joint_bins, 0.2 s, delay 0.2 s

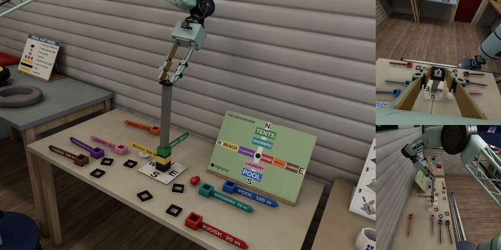R joints 43 56 59 -26 97 -38, 552 -684 459, -65 0 -76, 0 100 0, 46. Torso joints 239. Camera -446 -1371 839, 78 45 -44, 53 -84 8

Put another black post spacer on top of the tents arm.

128 134 132 128 119 133 49 128
